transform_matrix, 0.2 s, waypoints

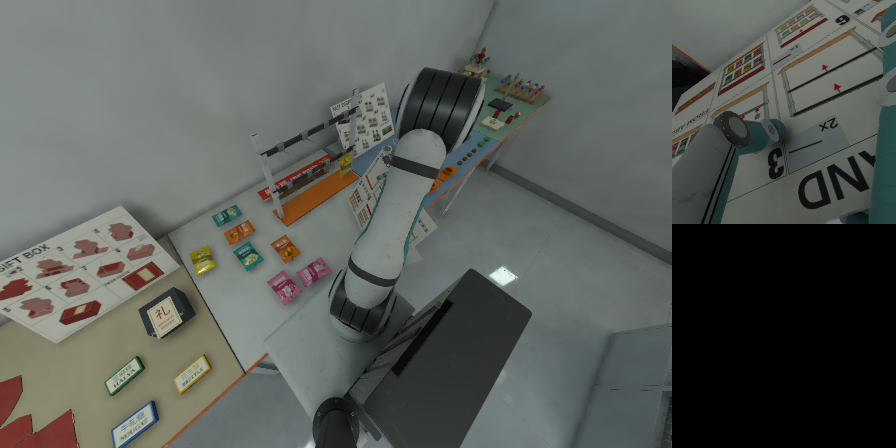R 267 -442 217, 10 26 -96, -35 -90 -28, 6, tips 0 -12 146, 96 -31 142, 9 8 147, -7 7 147, -96 -31 142. Base. Camera -7 135 864, 42 -39 -82, -68 -73 0
matrix: 0.931 -0.350 0.103 0.267 -0.365 -0.895 0.256 -0.442 0.002 -0.275 -0.961 0.217; gripper: 0.006; thumb: 0.000 -0.012 0.146; index: 0.096 -0.031 0.142; middle: 0.009 0.008 0.147; ring: -0.007 0.007 0.147; little: -0.096 -0.031 0.142
base: 0.000 0.000 0.000

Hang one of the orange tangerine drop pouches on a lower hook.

matrix: 0.932 -0.349 0.101 0.267 -0.364 -0.896 0.256 -0.442 0.001 -0.275 -0.961 0.216; gripper: 0.026; thumb: 0.000 -0.025 0.146; index: 0.108 -0.035 0.133; middle: 0.013 0.016 0.147; ring: -0.013 0.017 0.146; little: -0.108 -0.035 0.133
